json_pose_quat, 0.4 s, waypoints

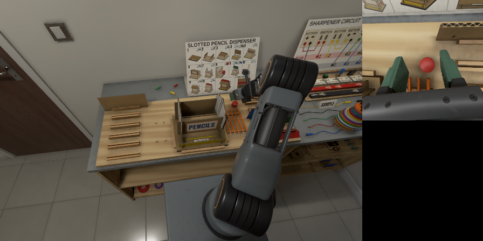R 589 -231 95, 56 10 -82, 16 -99 -1, 54. Base. Head -8 55. Camera 12 156 753, 57 -8 -82, -14 -99 0
{"arm": {"position": [0.589, -0.231, 0.095], "rotation": [0.027, -0.952, -0.077, -0.297], "gripper": 0.054}, "base": [0.000, 0.000, 0.000], "head": [-0.141, 0.959]}

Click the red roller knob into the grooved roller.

{"arm": {"position": [0.592, -0.233, 0.060], "rotation": [0.023, -0.947, -0.080, -0.309]}, "head": [-0.142, 0.959]}
